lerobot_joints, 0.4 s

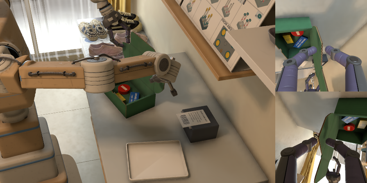R joints 103 35 -117 59 -31 46 -43, 585 -222 1040, 25 69 -68, -96 7 -29, 17, tips 0 -16 146, 0 17 146. L joints 110 19 -107 87 -48 6 -1, 528 60 1042, 36 -42 -84, 92 32 23, 17, tips 0 17 146, 0 -17 147. Torso joints 525. Base. Camera 92 -1188 1873, 29 71 -65, 93 -36 2
{"right_j1.pos": 103.3, "right_j2.pos": 35.3, "right_j3.pos": -117.3, "right_j4.pos": 59.2, "right_j5.pos": -30.8, "right_j6.pos": 46.0, "right_j7.pos": -42.8, "right_grip.pos": 13, "right_thumb_x.pos": 0.0, "right_thumb_y.pos": -16.2, "right_thumb_z.pos": 146.0, "right_index_x.pos": 0.0, "right_index_y.pos": 17.4, "right_index_z.pos": 146.3, "left_j1.pos": 109.7, "left_j2.pos": 19.2, "left_j3.pos": -107.1, "left_j4.pos": 87.2, "left_j5.pos": -48.2, "left_j6.pos": 5.6, "left_j7.pos": -0.7, "left_grip.pos": 13, "left_thumb_x.pos": 0.0, "left_thumb_y.pos": 16.6, "left_thumb_z.pos": 146.2, "left_index_x.pos": 0.0, "left_index_y.pos": -16.7, "left_index_z.pos": 146.5, "t1.pos": 524.5, "forward.pos": 0.0, "left.pos": 0.0, "turn_left.pos": 0.0}

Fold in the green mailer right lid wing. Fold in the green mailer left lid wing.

{"right_j1.pos": 102.8, "right_j2.pos": 35.5, "right_j3.pos": -116.9, "right_j4.pos": 60.0, "right_j5.pos": -30.5, "right_j6.pos": 45.0, "right_j7.pos": -42.7, "right_grip.pos": 3, "right_thumb_x.pos": 0.0, "right_thumb_y.pos": -7.8, "right_thumb_z.pos": 146.0, "right_index_x.pos": 0.0, "right_index_y.pos": 11.0, "right_index_z.pos": 146.3, "left_j1.pos": 109.0, "left_j2.pos": 18.8, "left_j3.pos": -107.2, "left_j4.pos": 87.0, "left_j5.pos": -47.8, "left_j6.pos": 4.9, "left_j7.pos": -0.7, "left_grip.pos": 1, "left_thumb_x.pos": 0.0, "left_thumb_y.pos": 8.2, "left_thumb_z.pos": 146.2, "left_index_x.pos": 0.0, "left_index_y.pos": -8.7, "left_index_z.pos": 146.6, "t1.pos": 524.6, "forward.pos": 0.0, "left.pos": 0.0, "turn_left.pos": 0.0}
